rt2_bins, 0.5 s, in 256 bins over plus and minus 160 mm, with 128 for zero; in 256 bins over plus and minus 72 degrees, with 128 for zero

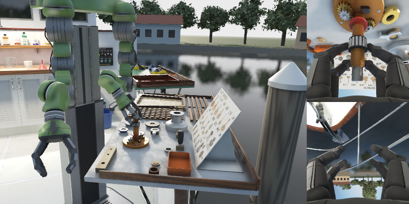R 554 -494 151, 54 -31 -79, 50 87 0, 54, tips 18 -35 146, 18 35 147, -18 35 147, -18 -35 147. L 378 18 126, 53 32 -79, -52 85 0, 34, tips 18 25 146, 18 -25 146, -18 -7 141, -18 6 141. Base. Camera 1178 -772 549, -64 72 -28, 74 67 2

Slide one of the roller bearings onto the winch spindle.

0 128 128 128 128 128 128 145 128 128 128 128 128 128 128 128 128 128 128 128 128 128 95 128 128 128 215 128 128 128 128 128 128 128 128 128 128 128 128 128 128 128
